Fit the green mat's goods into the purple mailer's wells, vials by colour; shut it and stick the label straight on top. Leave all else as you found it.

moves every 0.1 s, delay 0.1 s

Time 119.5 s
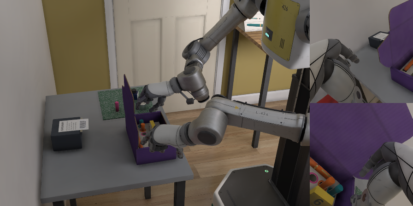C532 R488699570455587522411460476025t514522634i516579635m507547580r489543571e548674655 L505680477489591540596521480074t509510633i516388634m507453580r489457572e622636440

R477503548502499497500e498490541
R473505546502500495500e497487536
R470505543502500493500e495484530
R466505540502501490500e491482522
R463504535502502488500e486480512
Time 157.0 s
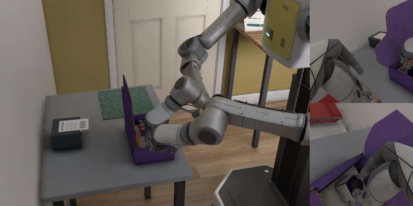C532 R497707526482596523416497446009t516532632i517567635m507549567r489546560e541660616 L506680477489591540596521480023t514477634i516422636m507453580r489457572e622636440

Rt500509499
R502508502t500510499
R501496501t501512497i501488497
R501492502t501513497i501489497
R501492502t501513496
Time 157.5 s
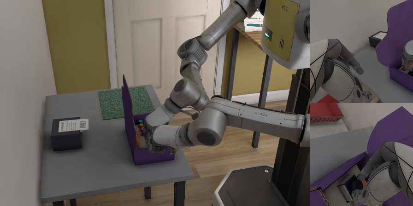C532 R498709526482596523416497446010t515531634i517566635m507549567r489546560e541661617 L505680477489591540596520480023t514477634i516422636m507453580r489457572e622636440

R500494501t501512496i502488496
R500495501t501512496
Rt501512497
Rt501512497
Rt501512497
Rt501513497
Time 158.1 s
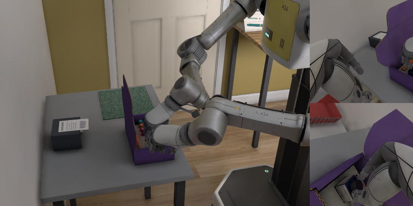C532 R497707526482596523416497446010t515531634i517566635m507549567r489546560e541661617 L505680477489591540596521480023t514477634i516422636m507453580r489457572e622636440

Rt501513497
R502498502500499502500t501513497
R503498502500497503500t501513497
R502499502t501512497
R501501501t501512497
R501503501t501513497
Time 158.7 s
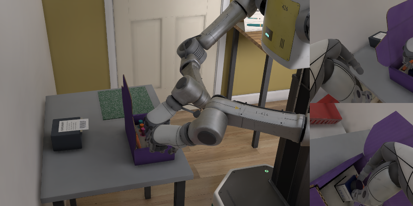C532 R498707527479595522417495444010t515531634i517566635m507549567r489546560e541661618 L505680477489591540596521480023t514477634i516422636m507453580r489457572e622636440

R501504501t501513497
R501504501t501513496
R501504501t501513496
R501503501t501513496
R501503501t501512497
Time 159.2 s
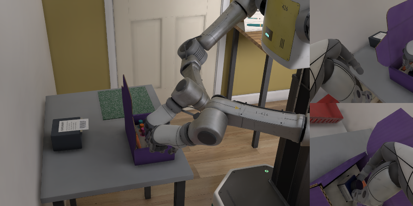C532 R498710526479595523417495444010t515531634i517566635m507549567r489546560e542662618 L505680477489591540596521480023t514477634i516422636m507453580r489457572e622636440

Rt501512497
Rt501512497
R500499502t501512497
Rt501512497
Rt501512497i502489497
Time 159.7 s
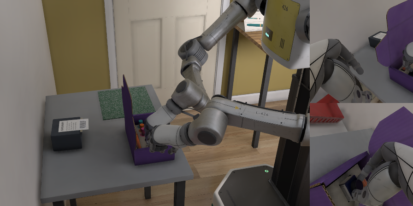C532 R498711526479595522417495444010t515531634i517566635m507549567r489546560e542662618 L505680477489591540596521480023t514477634i516422636m507453580r489457572e622636440

Rt501512497
Rt501512497
Rt501509497i501491497
R501500501t500503499i500497499
R502501502t500499500i500501500
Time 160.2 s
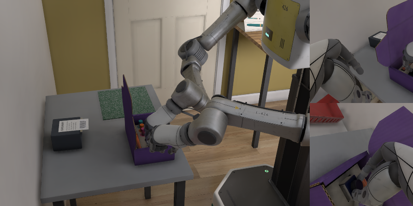C532 R498711526479595522417495444010t515531634i518566636m507549567r489546560e542662618 L505680477489591540596521480023t514477634i516422636m507453580r489457572e622636440

hold
Rt500499500
Rt500499500i500500499
Rt500497500i500502500
Rt499496500i499507500m500499504r500499503
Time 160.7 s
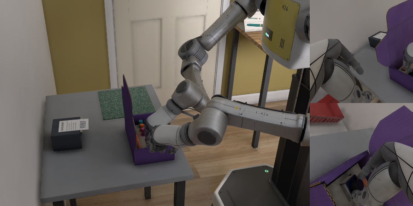C532 R498711527479595522417495444013t515530634i517569636m507549567r489546560e542663618 L505680477489591540596521480023t514477634i516422636m507453580r489457572e622636440

Ri499507500m500498507r500499506
Rt500499501m500498508r500499506
Ri499501500m499499508r500499506
R501495501t500499500i500501500r500499505 L498494505500499500500t500497500i500504500
R501489501r500499504 L492486511500497498500t501495500i500506500
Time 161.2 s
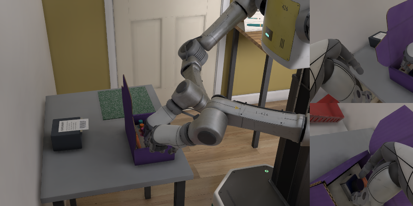C532 R498711527479595523417495444019t515526634i516576636m507546577r489545568e542663618 L505680477489591540596520480023t514477634i516422636m507453580r489457572e622636440

R501481504499499500500t500499500m500501502 L484478519499495496500i500506500
R503475510r500499501e490493510 L476474528498493495500t501496500i500505500
R505472522496499498500e489496525 L472473535498491494500t501496500
R506474538492499496500e492504546 L472473538498491494500
R505478551489498494500e496509561 L474472539498491494500i500505499r500500499
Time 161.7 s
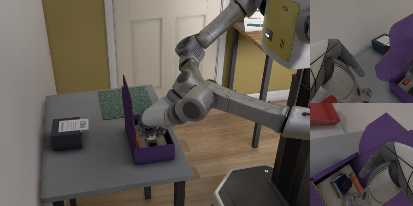C532 R499700533480596518418493443020t514525634i517577636m507547580r489543571e538662630 L494669490492592538599512492013t515470634i516429636m507453580r489457572e605635445

R502484557488498494500e501509568 L476473540498492494500t500492498i501511497m500500497r500500497
R498488558487498493500e506506571 L478474540498492495500t500499500i500499500m499500500r499500500
R493491558487497493500e511502571 L480475541498492495500m500500501r500500501
R487493557486497492500e514497570 L482476543498492494500i499494501
R482493555485497492500e515491567 L484477545498492494500
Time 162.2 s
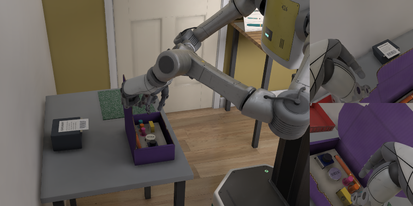C532 R499693558489599497420489441020t514525634i517577636m507547580r489543571e540665661 L483657508497594534600502505008t516467634i517432635m507453580r489457571e587632453

R477493553484497492500 L487481546498492495500
R472492549484497491500 L490486546498492495500
R468492543483497491500 L494494539499494496500
R465491536483496492500 L497504526499496498500
R464492528483496492500 L500509513
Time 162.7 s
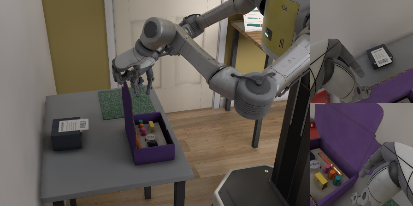C532 R486690583506595468421485440020t514525634i517577636m507547580r489543571e547657691 L476649532502595531598492520010t515468634i516431635m507453580r489457571e568628468

R463490519483497492500 L501505504500500500500
R466490510484498492500
R469491502485498492500
R477492494487498494500
R487493487491498496500
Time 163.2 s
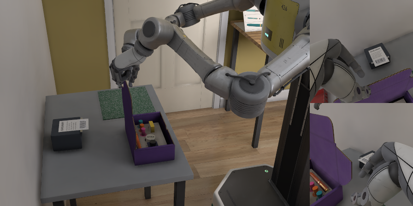C532 R467685592521579442422478441020t514525634i517577636m507547580r489543571e542645695 L475651535502595530597491521010t515468634i516431635m507453580r489457571e566629471

R495495487496499498500
R499497493
hold
R502499500500500500500
hold
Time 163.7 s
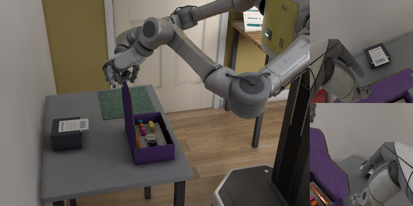C532 R463683587525573436422476442020t514525634i517577636m507547580r489543571e539647689 L475651535502595531597491521010t515468634i516431635m507453580r489457571e566629471

hold
hold
R502499499
R502499498 L502499499
R502499498
L502499499
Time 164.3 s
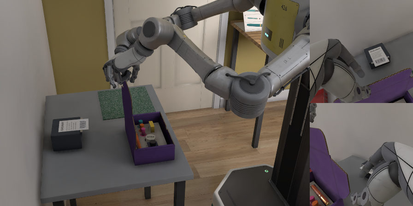C532 R463683587526573436422476442020t514525634i517577636m507547580r489543571e539647689 L475651535502595531597491521010t515468634i516431635m507453580r489457571e566629471

hold
hold
L501507499t500499500
L501514499t500496500i500504500
L502516500t501496500
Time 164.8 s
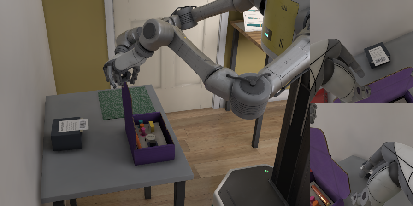C532 R464683587526573436422476442020t514525634i517577636m507547580r489543571e539647689 L475654534502595530597491521009t516467634i516431635m507453580r489457571e567631471

L502513500t501496500
L501508500t501496500i501504500
L501503500i500504500
Lt500497500i500504500
Lt500497500i500504500
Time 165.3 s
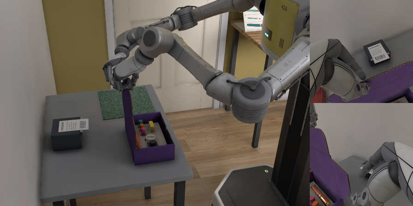C532 R463683587526573436422476442020t514525634i517577636m507547580r489543571e539647689 L475658535502595531597491521000t517462634i517438635m507453580r489457571e568633471

Lt501497500i501504500
Lt501496500i501504500
Lt501496500i501505500
Lt500500499i500502500
Rt500502500i499498500 L502500500500500501500t501490496i502511495m500500498r500500498
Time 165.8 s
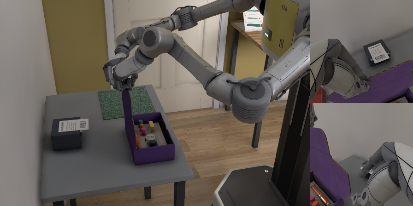C532 R463683587526573436422476442020t514525634i517577636m507547580r489543571e539647689 L476658534502595531597491521000t517458635i518442636m507453580r489457571e568633471

Rt501505500i500495500 L506501501498500507500t502480491i503520490m500500496r500500497
Rt501505500i500495500 L510501501497500515500t503473488i505525487r500500497
Rt501505500i500494500 L512501502496500518500t503474488m500500497r500500497
Rt501504500i500495500 L512502502496500519500t503475489m500500497r500500497
Rt501504500i500494500 L511503501496500519500t503475489m500500497r500500497
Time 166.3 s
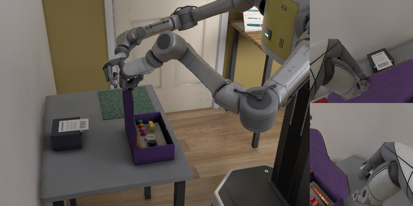C532 R464683587526573436422476442010t515532634i517570636m507547580r489543571e539647689 L479659535478594525596516521000t517456633i518444635m507453575r489457567e575642468

Rt500504500i500494500 L511505501496500518500t503476489m500500497r500500497
Rt501504500i501494500 L511506501496500518500t502476489i505525487m500500497r500499497e521526499
Rt501504500i501494500 L511508502497500518500t502477490m500500497r500499497e523528501
Rt501504500i501494500 L510510501496500518500t502477490m500500497e524531504
Rt500504500i500494500 L509511501496500519500t502478491m500500497r500499498e525533507
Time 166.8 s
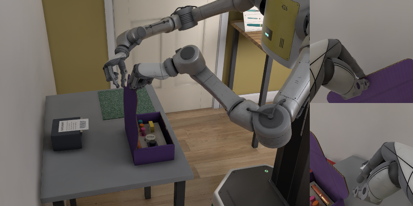C532 R464683587526573436422476442000t516538634i518561636m507547580r489543571e539647688 L483659536448583519585549518000t518454632i518442635m507453571r489456562e587656467

Rt501504500i501494499 L508513501496500519500t502479491m500499498
Rt501504500 L507515501496500518500t501481492m500499498r500499499
Rt500504500 L506516500496499518500t501480491r499498499
Rt501504500i500499500 L505517500496499518500t501481491e528532517
Rt500502499i500498499 L504518500496500518500t501482491e527530518
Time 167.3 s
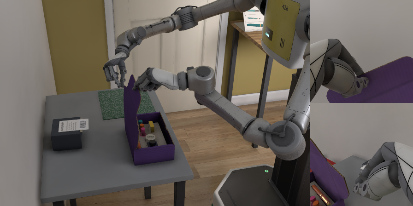C532 R464683587526573436422476442000t517543635i518557636m507547580r489543571e539647688 L486662537422562513563576514000t519449631i517438636m507452568r489453560e601672473

Rt501507498i501492498m500500498r500500498 L503518500496500518500t501484492e526529521
Rt501506498i501493498m500500496r500500497 L503519500496500518500t501484492e523526521
Rt500504499i500495499r500500497 L502520500496500518500t501485493e517517516
Rt500505499m500500497r500500497 L502520500496500517500t501485493i506532485
Ri500498499r500501498 L501519500496500517500t501484493
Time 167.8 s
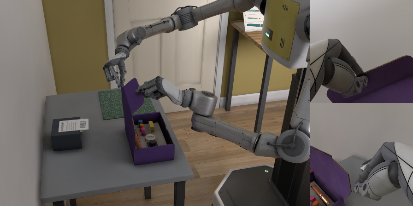C532 R464683587526573436422476442000t517542635i518555635m507547576r489543568e539647688 L487667537407536510537593509000t519449631i517437637m507452568r488453560e610682480

Rt501506498i501496498 L500517499496500517500t501483492
Rm500500499r500501499 L499515499496501516500t501482491i506531486
Rm500500499 L500510500497501510500t502482491
Ri501495499m500500499 Lt502481491
L500502500500500500500t502481491
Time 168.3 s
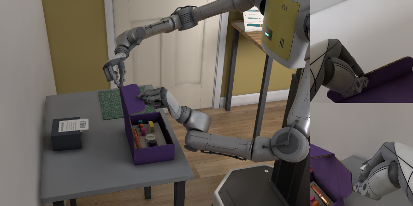C532 R463683587526573436422476442000t517544634i518556635m507547574r489545566e539647688 L487672537401511508511599503000t519450631i517438636m507452568r488453560e606680480

Lt502481491
Lt502481490i506530486
Rt501504499 Lt502481490
Ri501496499 Lt502481490
L499505499500500497500t501490496i503516495
L497512499501500492500t500500501i500501500
L495516499502500488500t500501500i500500499
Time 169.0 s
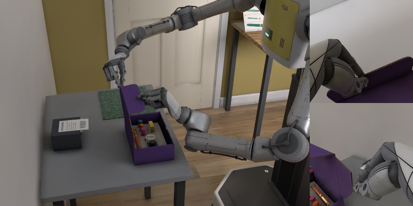C532 R464683587526573436422476442000t517543634i519556636m507547574r489545566e539647688 L487672537401512509512599503000t519450631i517437637m507452568r488453560e606680480

Rt501504498 L492516498503500487500i500501499
L491512498503500486500t500501499i500502499
Ri500497498 L492509498503500485500
L494506498503499486500t499504500i500501499m500500501
Ri500498499 L498502499502499488500t498511501i500500498m500500502r500502505
